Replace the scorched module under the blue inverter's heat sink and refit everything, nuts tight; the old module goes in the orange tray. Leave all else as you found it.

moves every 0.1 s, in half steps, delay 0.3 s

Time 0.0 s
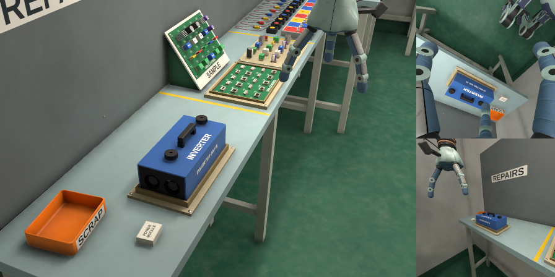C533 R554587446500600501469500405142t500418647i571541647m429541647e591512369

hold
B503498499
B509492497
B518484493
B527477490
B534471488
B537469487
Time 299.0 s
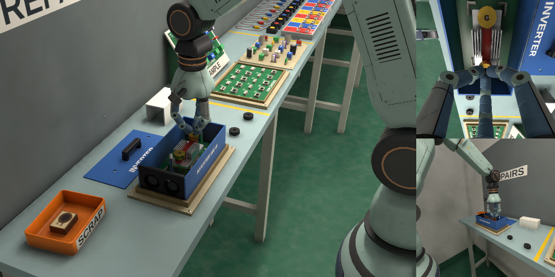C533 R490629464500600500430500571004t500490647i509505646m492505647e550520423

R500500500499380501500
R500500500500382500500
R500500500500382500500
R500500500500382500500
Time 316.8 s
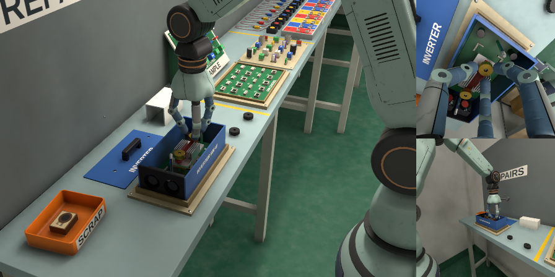C533 R490630464500600500596500471028t500478649i518512649m481510649e550520423

R500500500499384499500t500508497i492495495m509495495
R500500500497382500500t500502499i497497498m504498498
R500500500499382501500t500499501i501500501m499500501
R500500500499382501500t500498501
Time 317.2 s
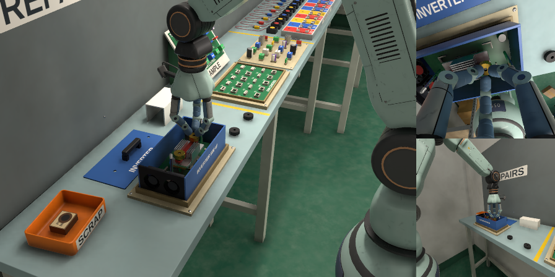C533 R490630464500600501589500545007t500489647i510506647m490506647e550520423

R500500500500382500500m499501501
R499500501500382500500
R500500500500382500500
R500502500500382500500
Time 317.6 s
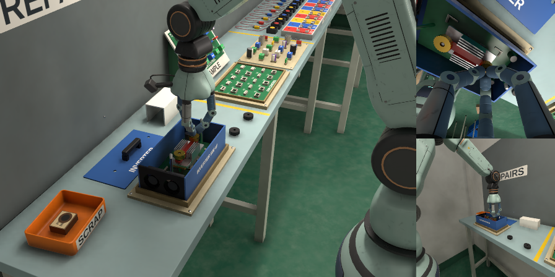C533 R490630463500600500521500598003t500490647i509505646m492505646e550520423

R500502500499382499500
R500500500499382499500
R500500500499382501500
R500500500499382501500
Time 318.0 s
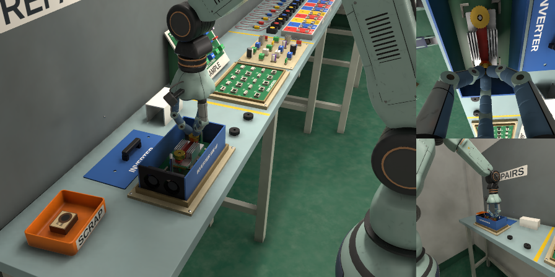C533 R490630464500600501438499578004t500490647i509505646m492505646e550520423

R500500500500382500500
R500500500500382500500
R500500500500382500500
R500500500500382500500
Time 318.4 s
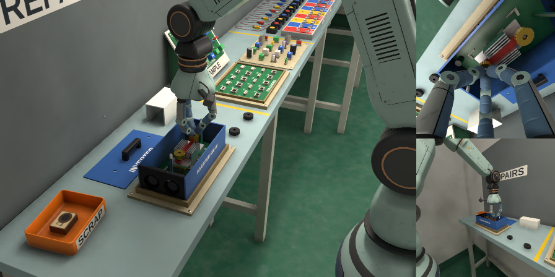C533 R490630464500600500400500501004t500490647i509505646m492505646e550520423

R500500500500382500500
R500500500500380500500
R500500500500382500500
R500500500499382499500
